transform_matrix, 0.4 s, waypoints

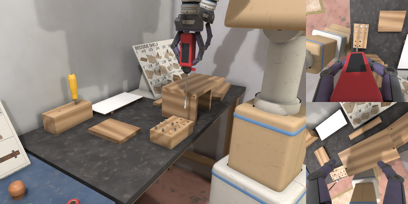R 396 -67 299, 25 13 -96, -25 -95 -19, 106, tips 0 -62 146, 0 60 147. L 267 121 275, -1 1 -100, 95 31 -1, 34, tips 0 26 144, 0 -25 146. Base. Camera -267 733 430, 71 -61 -36, -65 -76 0
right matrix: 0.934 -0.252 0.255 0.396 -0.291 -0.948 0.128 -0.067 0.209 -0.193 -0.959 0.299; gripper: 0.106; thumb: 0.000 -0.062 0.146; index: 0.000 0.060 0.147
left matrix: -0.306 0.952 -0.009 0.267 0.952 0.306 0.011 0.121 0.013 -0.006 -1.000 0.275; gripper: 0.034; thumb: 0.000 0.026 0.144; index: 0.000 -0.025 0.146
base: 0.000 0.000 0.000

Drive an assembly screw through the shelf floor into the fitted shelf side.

right matrix: 0.734 -0.677 0.054 0.381 -0.645 -0.669 0.368 -0.022 -0.213 -0.305 -0.928 0.247; gripper: 0.110; thumb: 0.000 -0.064 0.146; index: 0.000 0.063 0.147
left matrix: -0.306 0.952 -0.003 0.295 0.952 0.306 0.007 0.088 0.008 -0.001 -1.000 0.321; gripper: 0.019; thumb: 0.000 -0.018 0.118; index: 0.000 0.034 0.098
